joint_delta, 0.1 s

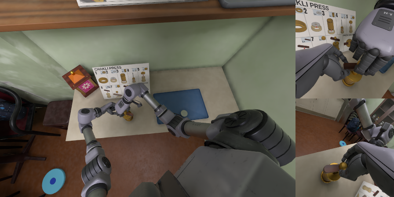R joints 12 -3 85 -147 93 99, 443 -46 172, 0 -1 -100, 9 100 0, 26, tips 14 27 124, 22 68 125, 5 67 125, -11 40 61, -27 37 56. L joints 34 -4 35 -133 81 136, 487 -19 149, -62 -36 -70, -61 78 14, 6, tips 15 -32 124, 22 -62 125, 5 -45 63, -12 -43 56, -28 -40 51. Torso joints 626. Base. Camera 201 -38 913, 26 -25 -93, -68 -73 0

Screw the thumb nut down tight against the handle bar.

R587488378483632270496t501500500i500496500m500497500r500500506l500500504 L501500499500500500494t506471488i498530485m500500500r500500500l500501501 B500500500
